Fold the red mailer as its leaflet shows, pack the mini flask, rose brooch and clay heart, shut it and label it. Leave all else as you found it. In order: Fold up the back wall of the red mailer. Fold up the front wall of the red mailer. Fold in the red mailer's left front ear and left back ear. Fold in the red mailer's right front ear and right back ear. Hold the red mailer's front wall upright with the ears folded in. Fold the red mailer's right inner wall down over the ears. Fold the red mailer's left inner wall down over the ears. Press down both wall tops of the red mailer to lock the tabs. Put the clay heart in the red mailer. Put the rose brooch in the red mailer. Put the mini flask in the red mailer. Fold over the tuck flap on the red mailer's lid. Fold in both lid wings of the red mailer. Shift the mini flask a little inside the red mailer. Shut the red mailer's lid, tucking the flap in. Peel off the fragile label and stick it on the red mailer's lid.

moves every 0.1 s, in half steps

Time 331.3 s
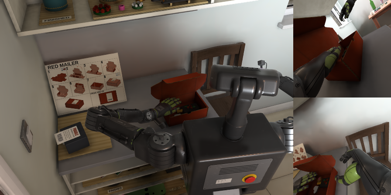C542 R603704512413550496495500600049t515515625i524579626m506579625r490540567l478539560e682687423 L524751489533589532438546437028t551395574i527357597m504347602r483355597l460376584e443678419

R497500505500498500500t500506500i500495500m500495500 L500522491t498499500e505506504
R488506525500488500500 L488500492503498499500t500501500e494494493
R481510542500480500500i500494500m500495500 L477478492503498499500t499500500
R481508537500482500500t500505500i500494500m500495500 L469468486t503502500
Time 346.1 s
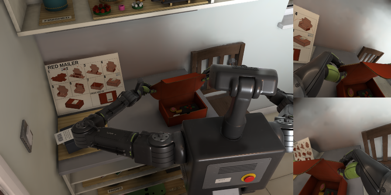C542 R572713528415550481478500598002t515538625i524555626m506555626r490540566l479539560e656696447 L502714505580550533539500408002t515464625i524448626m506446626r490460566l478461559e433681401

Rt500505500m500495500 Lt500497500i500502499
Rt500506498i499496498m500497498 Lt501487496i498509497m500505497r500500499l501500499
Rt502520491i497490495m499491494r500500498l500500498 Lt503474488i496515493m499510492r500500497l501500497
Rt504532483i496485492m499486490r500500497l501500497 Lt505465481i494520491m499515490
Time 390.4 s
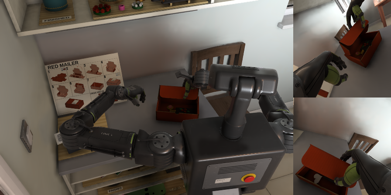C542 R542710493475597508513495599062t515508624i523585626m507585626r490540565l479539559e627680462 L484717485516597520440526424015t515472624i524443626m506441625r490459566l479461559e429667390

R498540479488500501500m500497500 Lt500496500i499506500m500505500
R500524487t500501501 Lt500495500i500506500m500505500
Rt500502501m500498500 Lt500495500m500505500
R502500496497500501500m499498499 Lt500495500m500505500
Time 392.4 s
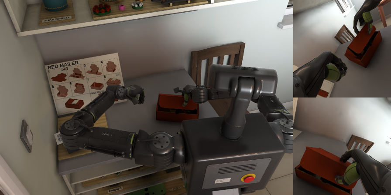C542 R541719489478594526514477596051t515514624i523579626m506582625r490541562l478539556e625685462 L484716485516597520440526424000t515459624i524450625m506450625r490459560l479460554e429667390

R500514491521500497500t500506500i500497500m500493499
Rt500506499i500497499m500493499 Lt500497499m500501499
R502500496504500502500t500506499i500497499 Li499502499
R501500498502500501500m500493499 Lr500500501
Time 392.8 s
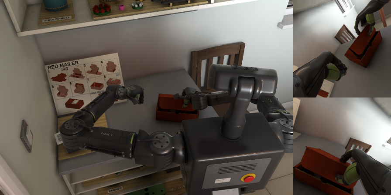C542 R541720488479592533514470594047t515516624i523577625m507580625r490541562l478539556e624686462 L484716485516597520440526424000t515459624i524451625m506450625r490459560l479460555e429667390

Ri500498500
R503498499
hold
Lr500500499
hold
Li500499500
hold
R502502496503500499500
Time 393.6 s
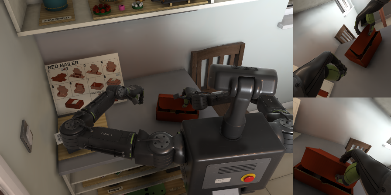C542 R541720488479592533514469594045t515517624i524576625m507579625r490541562l478539556e624686462 L484717485516597520440526424000t515460624i523452625m506451625r490459561l479460555e429667390

R500510491509500500500
R499514488513500500500t501506500i500498500m499493499 Lt500497499
R499516488514500498500
R501516489514500498500 Li501499500
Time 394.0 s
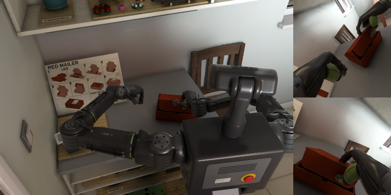C542 R541723487481589542514460590044t515518624i524575625m506578625r490541562l478539556e622688461 L484716485516597520440526424000t514460624i523452625m506451625r490459561l479460555e429667390

R500516491516502499500
R501512494512502499500
R502506496
Li500498500
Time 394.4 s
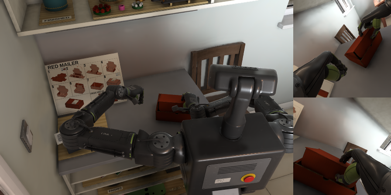C542 R541725486482586548514453587043t516518624i524574625m506578625r490541562l478539556e621690461 L484716485516597520440526424000t514460624i523452625m506451625r490459561l479460555e429667390

R503500499500500500500
hold
R502504496504500500500
R501514494512500499500
R499514493512500499500
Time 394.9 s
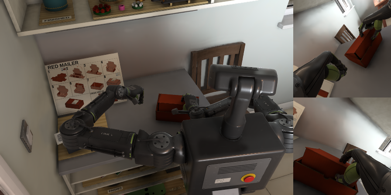C542 R541726486482584552513450585043t516518624i524574625m506578625r490541562l478539556e620691461 L484716485516597520440526424000t514460624i523452625m506451625r490459561l479460555e429667390

R500506496
Rt500506499i500497500m500493499e495494502 Lt500497498i501498500
Li501498500
hold
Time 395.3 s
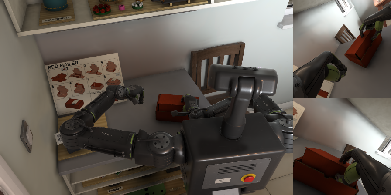C542 R540727485483582554513447584041t516519624i524573625m506577626r490541562l478539556e619691461 L484717485516597520440526424000t514460623i523452625m506451625r490459561l479460555e429667390

R502500496493500501500t500503500i500499500m500497500 Lt500497499
R501498494480500504500t500499500i500501500m500501500
R502498492471500506500t500497500i500503500m500503500
R501500489467500505500t500495500i500506500m500504499
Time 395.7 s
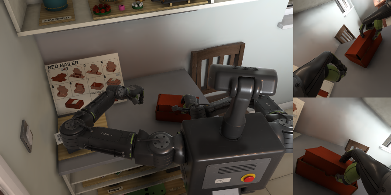C542 R540727484480589540514462591045t515517624i524575625m506581626r490541562l478539556e621691461 L484716485516597520440526424000t514460624i523452625m506451625r490459561l479460555e429667390

R501504489467500505500t500489500i500512500m500509499r500500501l500500501
R501506489469500505500i500511500m500508499r500500502l500500502
R501510489469500505500m500507500e510502498
R502514492469500505500m500504500r499500502l500500502e510502498
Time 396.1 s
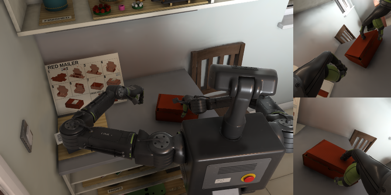C542 R540730481477596518515486598066t515508624i524586625m506591625r490541564l478539558e623692460 L484716485516597520440526424000t514460624i523452625m506451625r490459561l479460555e429667390

R503518495473500505500l501500501
R502522496479500503500m500499500r500499501l501500501
R502516496486500502500r500499501
R503508495493500501500m500496501
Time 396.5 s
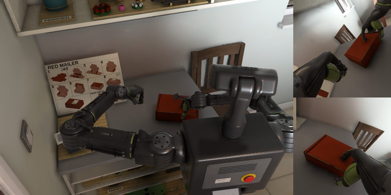C542 R540732480474597505516499599068t515507624i524587625m507594624r490540565l479539559e625694459 L484716485516597520440526424000t514460624i523452625m506451625r490459561l479460555e429667390

R502510496m499495501
Rm499493502
Rm498492502
R502498496t500505500i500495500m499493501 L516502494499498502500
R503478495m499494501 L538508484494492504500
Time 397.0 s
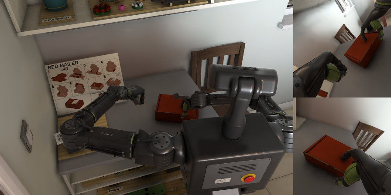C542 R540732480475597505516499599065t515508624i524586625m507590625r490540566l479539559e625694459 L485717484515597520440525424000t514460624i524452625m506451625r490459561l479460555e429667391

R506460505498494499500t500505500i500495500m500495500 L557510478491490505500
R514452522502482496500t499504500i500495500m500495500 L565512473490488507500
R522464539504468495500t499504500i500495500m500495500 L568514472490488507500
R526482549507458494500t500504500i500495500m500495500e559470496 L567514474490488507500
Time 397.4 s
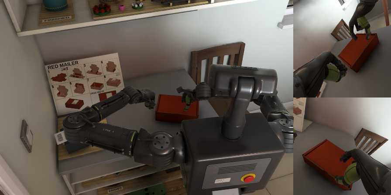C542 R543724486477597502498497600051t515514624i524578625m506583625r490540566l479539559e630689460 L499721478509599513447515417000t514460624i524452625m506451625r490459561l479460555e430665396

R530494555508454493500t500504500i500495500m500495500e559474492 L562518476490488507500
R531498558508452493500t500504500i500495500m500495500e553480489 L557522478491488505500
R529498557508452493500t500504500i500495500m500495500e547484489 L541530482494492504500
R530498555509452491500t500504500i500495500m500495500e537482491 L520538490497496503500
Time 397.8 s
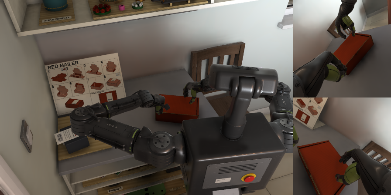C542 R549724499483599500462493592040t515519624i524572625m506577625r490540566l479539559e642684458 L509727474504600508452509413000t514460624i524452625m506451625r490459560l479460555e434666405

R530496555510452492500t500504500i500495500m500495500 L506542496
R530498555510452493500t500504500i500495500m500495500 L501542498
R531498556508452493500t500504500i500495500m500495500 L501540498
R531498556509452491500t500504500i500495500m500495500 L501540498
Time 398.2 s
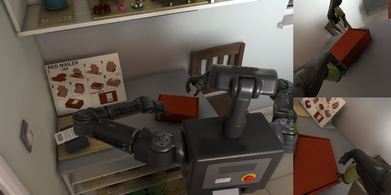C542 R556724512489599501431491572030t515523624i524566625m506570625r490540566l479539559e646680457 L510737474504600507453508412000t514460624i524452625m506451625r490459560l479460555e435670407

R530500555510452493500t500504500i500495500m500495500 L501532498
R525504551510454493500t500504500i500495500m500495500
R521518536507466494500t500504500i500495500m500495500 L501500498
R512532517503482497500t500505500i500495500m500495500
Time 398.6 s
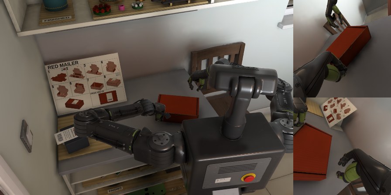C542 R561727522492600503413491549019t515528624i524560626m506564625r490540566l479539559e643681458 L510740474504600507453508412000t514460624i523452625m506451625r490459561l479460555e435673407

R505542504501492498500t500505500i500495500m500495500
R502542501t500505500i500494500m500495500
R501542498t500505500i500494500m500495500
R502542496t500505500i500494500m500495500 Li500499500
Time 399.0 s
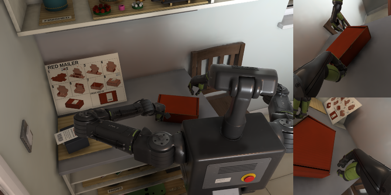C542 R561737522492600503412492547007t515534624i524553626m506558625r490540566l479539559e641686458 L510740474504600507453508412000t514460624i523452625m506451625r490459560l479460555e435673407

R502532496t500505500m500495500 Lt501496499
Rt500505500m500495500e497500501
Rt500505500m500495500
Rt500505500m500496500
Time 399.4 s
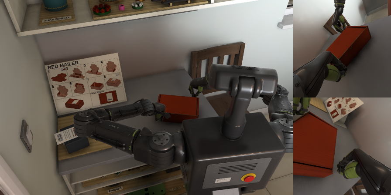C542 R561740522493600504412492547000t515539625i524550626m506553626r490540566l479539559e641687458 L510740474504600507453508412000t514460624i523453625m506451625r490459561l479460555e435673407

Rt500504499i499498499m500498499
R500498487t501515494i498493497m499493496r500500498l500500499 L502498510i501498500
R499498469t502524489i497488495m499489494r500500497l500500497 L504498528t500497499e514494526
R505498456t502521491i497490495m499490495l501500497 L499496541e515490529
